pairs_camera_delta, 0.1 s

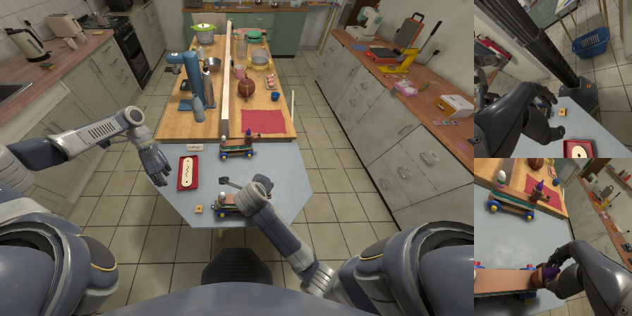R 75 138 644, 0 58 82, 47 -72 51, 17, tips 13 29 124, 25 60 125, 6 62 125, -10 43 56, -22 42 50. L -302 76 623, 1 58 81, -52 -69 50, 45, tips 15 -17 124, 24 -77 126, 6 -77 125, -10 -40 66, -21 -39 59. Base. Head 0 54. Camera 794, 0 -58 -82

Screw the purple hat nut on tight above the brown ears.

R: position x=+0 y=+0 z=-1 rotation rx=+0.0 ry=+0.1 rz=+0.2 grip=-15 thumb thumb_x=+5 thumb_y=+16 thumb_z=-4 index index_x=-2 index_y=-7 index_z=-2 middle middle_x=-1 middle_y=-9 middle_z=-3 ring ring_x=+0 ring_y=+0 ring_z=+0 little little_x=+0 little_y=+0 little_z=+0 | L: position x=+0 y=+0 z=+0 grip=+1 thumb thumb_x=+0 thumb_y=+0 thumb_z=+0 index index_x=+0 index_y=+0 index_z=+0 middle middle_x=+0 middle_y=+0 middle_z=+0 ring ring_x=+0 ring_y=+0 ring_z=-1 little little_x=+0 little_y=+0 little_z=+0 | base forward=+0 left=+0 turn_left=+0.0 | head pan=-0.1 tilt=-0.1
